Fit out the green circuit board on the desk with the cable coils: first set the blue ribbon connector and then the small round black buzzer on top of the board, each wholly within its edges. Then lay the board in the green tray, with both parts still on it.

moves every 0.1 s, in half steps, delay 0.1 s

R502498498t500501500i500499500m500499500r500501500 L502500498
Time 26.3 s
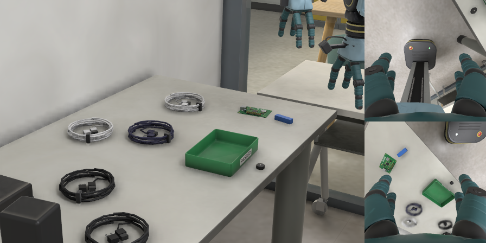C522 R582607674500600500523500403112t519434631i519566631m481566631r481434631e657552688 L597615576500600500477500597112t519566631i519434631m481434631r481566631e618570503

R504508502500494500500t500512500i500488500m500488500r500512500
R503524510500484500500
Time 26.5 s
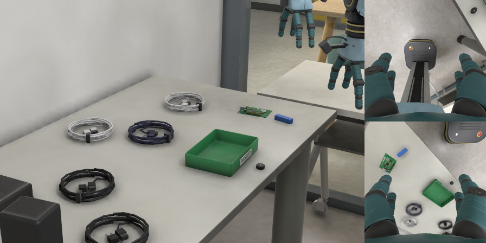C522 R582607674500600500523500403112t519435631i519565631m481565631r481435631e657552688 L597615576500600500477500597112t519566631i519434631m481434631r481566631e618570503

R504548522500468500500t500511500i500489500m500489500r500511500
R505568535500452500500t500510499i500490499m500490499r500510499
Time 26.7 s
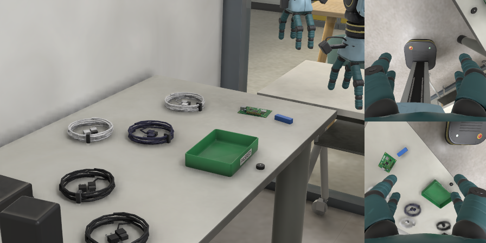C522 R582610675500600500528500404094t519445631i519556632m481556632r481444632e657553689 L597615576500600500477500597112t519566631i519434631m481434631r481566631e618570503

R506578539502438500500t500511500i500490500m500490500r500510500
R506578539502430502500t500511500i500489500m500489500r500511500
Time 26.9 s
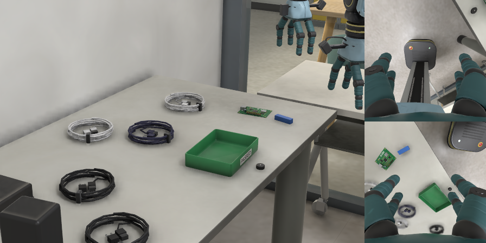C522 R582616678500600499542499409084t519451631i519551631m481551631r481449631e657556691 L597615576500600500477500597112t519566631i519434631m481434631r481566631e618570503

R504574537502426502500t500512500i500489500m500489500r500511500
R505570535502424500500t500512500i500489500m500489500r500511500
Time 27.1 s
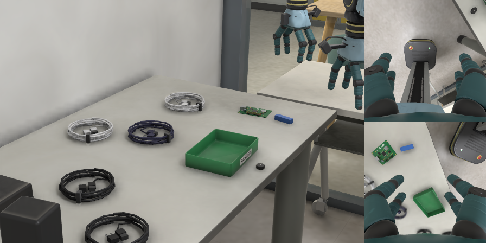C522 R582623682500600500560500420071t519457631i519545631m481545631r481455631e658559693 L597615576500600500477500597112t519566631i519434631m481434631r481566631e618570503

R505568533502424500500t500512500i500489500m500489500r500511500
R505564531502424500500t500512500i500489500m500489500r500511500
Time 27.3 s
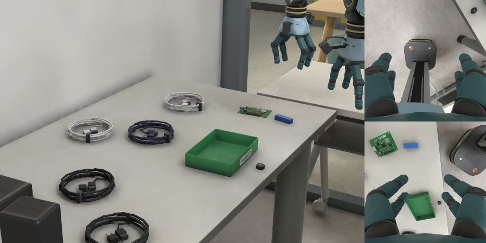C522 R582629685500600500576500435057t519465631i519538631m481538631r481462631e658562694 L597615576500600500477500597112t519566631i519434631m481434631r481566631e618570503

R505562531502424500500t500505500i500488500m500488500r500512500
R505560531502426500500t500505500i500493500m500493500r500507500
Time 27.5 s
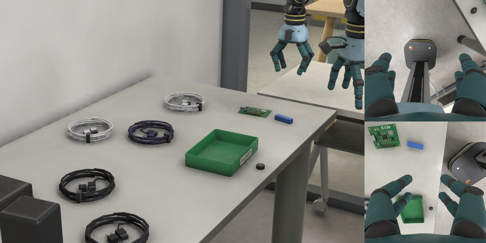C522 R583635688500600500589500454044t519472631i519532632m481532632r481468632e657564695 L597615576500600500477500597112t519566631i519434631m481434631r481566631e618570503

R505562531500426500500t500504500i500494500m500494500r500506500
R505562531500426502500t500505499i500494498m500494498r500506498
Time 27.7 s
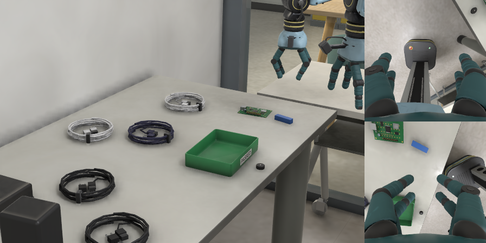C522 R583640690500600500597500475037t519474631i519527632m481527632r481473632e657566696 L597615576500600500477500597112t519566631i519434631m481434631r481566631e618570503

R505562531500424502500t500513496i500480494m500480494r500520494
R505564533502424502500t500501500i500498500m500498500r500502500
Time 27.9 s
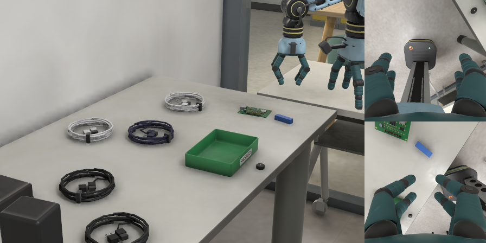C522 R583646693500600499600500497030t519477631i519524631m481524631r481476631e656567697 L597615576500600500477500597112t519566631i519434631m481434631r481566631e618570503

R505566533502424500500t500497501
R505570535502424500500
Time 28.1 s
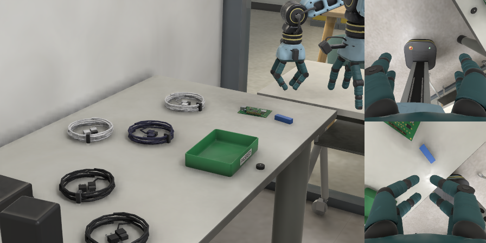C522 R583651696500600499598500519019t519481630i519517629m481517629r481483629e655569698 L597615576500600500477500597112t519566631i519434631m481434631r481566631e618570503

R504574537502426500500
R506580541502428502500
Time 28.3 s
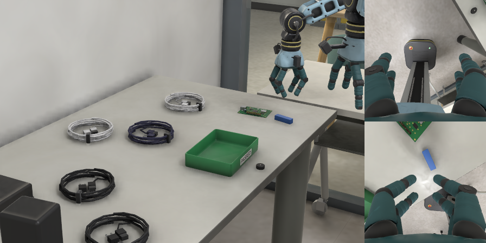C522 R583658699501600500591500541029t519477631i519522631m481522631r481478631e654571699 L597615576500600500477500597112t519566631i519434631m481434631r481566631e618570503

R506576539502438502500
R505566533500450502500i500501500m500501500r500499500
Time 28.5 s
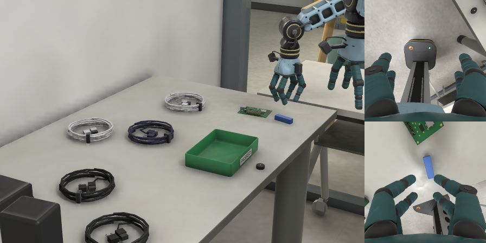C522 R584665703500600500581500559030t519476631i519523631m481523631r481477631e652573699 L597615576500600500477500597112t519566631i519434631m481434631r481566631e618570503

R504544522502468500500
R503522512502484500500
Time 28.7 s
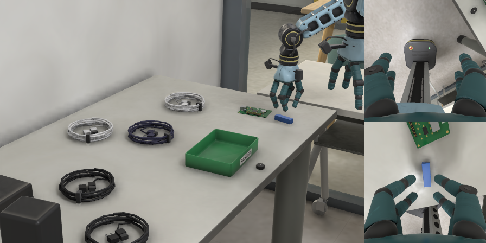C522 R584671705500600499572500570030t519476631i519523631m481523631r481477631e650576700 L597615576500600500477500597112t519566631i519434631m481434631r481566631e618570503

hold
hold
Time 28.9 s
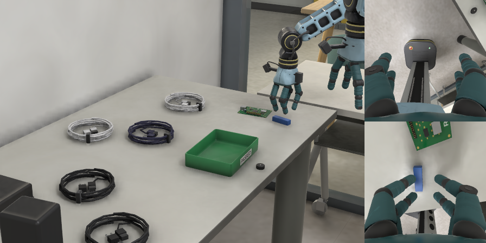C522 R584672707500600500568500573031t519476631i519524631m481524631r481477631e649577700 L597615576500600500477500597112t519566631i519434631m481434631r481566631e618570503

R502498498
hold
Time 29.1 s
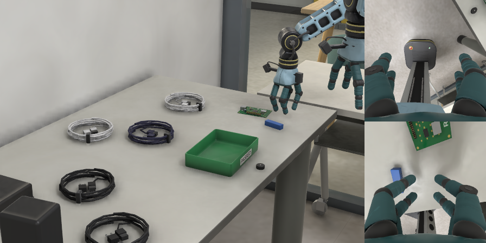C522 R584672707500600500568500573031t519476631i519524631m481524631r481476631e649577700 L597615576500600500477500597112t519566631i519434631m481434631r481566631e618570503

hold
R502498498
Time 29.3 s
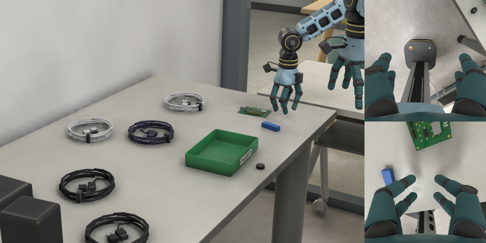C522 R584673707500600500569500573031t519476631i519524631m481524631r481476631e649577700 L597615576500600500477500597112t519566631i519434631m481434631r481566631e618570503

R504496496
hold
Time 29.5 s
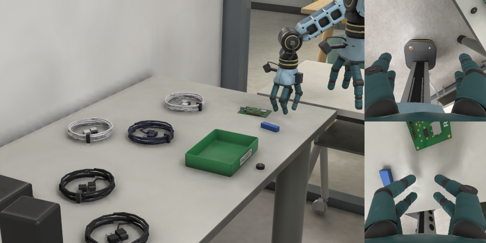C522 R584673707500600500569500573031t519476631i519524631m481524631r481476631e649577700 L597615576500600500477500597112t519566631i519434631m481434631r481566631e618570503

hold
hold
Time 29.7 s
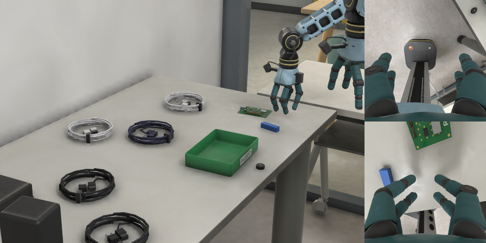C522 R584672706500600500569500573031t519476631i519524631m481524631r481476631e649577700 L597615576500600500477500597112t519566631i519434631m481434631r481566631e618570503

R498498496
R488498483
R475498465
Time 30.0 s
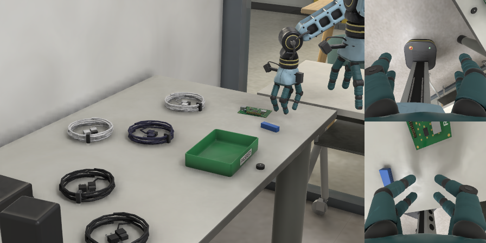C522 R584672706500600500569500573031t519476631i519524631m481524631r481476631e649577700 L597615576500600500477500597112t519566631i519434631m481434631r481566631e618570503

R456498439 L502498498
R442500420
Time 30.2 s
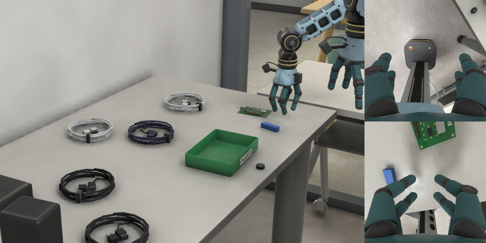C522 R582672704500600500569500573031t519476631i519524631m481524631r481476631e648578700 L597615576500600500477500597112t519566631i519434631m481434631r481566631e618570503

R440498420500502502500
R450498435
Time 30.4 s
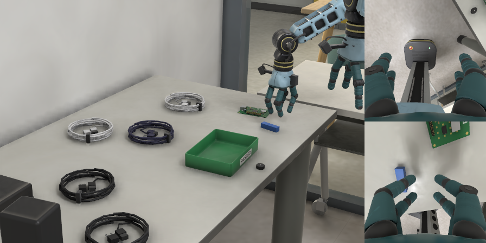C522 R578672698500600500569499573031t519476631i519524631m481524631r481476631e645581701 L597615576500600500477500597112t519566631i519434631m481434631r481566631e618570503

R472498459
hold
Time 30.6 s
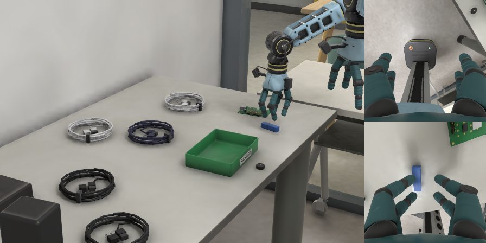C522 R572672692500600501569499572031t519476631i519524631m481524631r481476631e641584701 L597615576500600500477500597112t519566631i519434631m481434631r481566631e618570503

hold
hold
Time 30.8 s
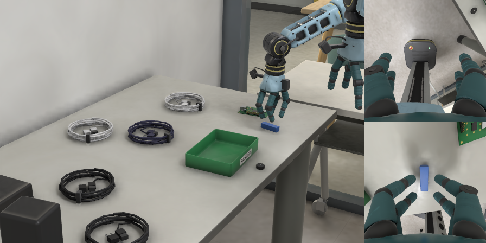C522 R571672690500600500569500572031t519476631i519524631m481524631r481476631e640585701 L597615576500600500477500597112t519566631i519434631m481434631r481566631e618570503

hold
R500510500
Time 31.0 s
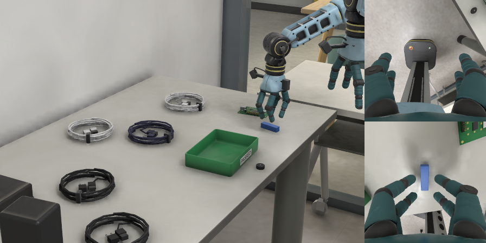C522 R571672689500600500569500572031t519476631i519524631m481524631r481476631e640585701 L597615576500600500477500597112t519566631i519434631m481434631r481566631e618570503

R500522500
R500534498
